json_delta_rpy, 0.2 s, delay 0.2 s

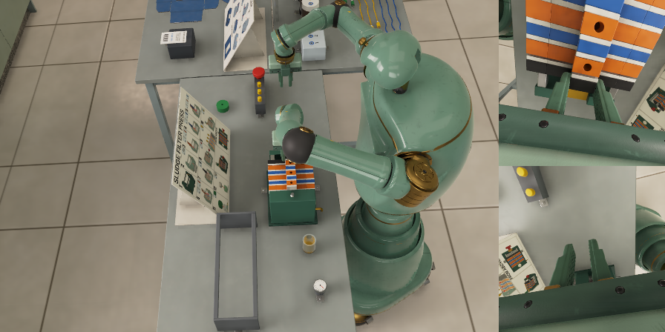R 359 -345 239, -1 -1 -100, -100 0 1, 20. L 365 -64 169, 0 -1 -100, 100 -1 0, 32. Base. Camera 423 969 1584, 5 -58 -81, -100 2 -7

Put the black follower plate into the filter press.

{"left": {"position": {"x": -0.2, "y": 0.1, "z": -0.7}, "grip": 0.00}}
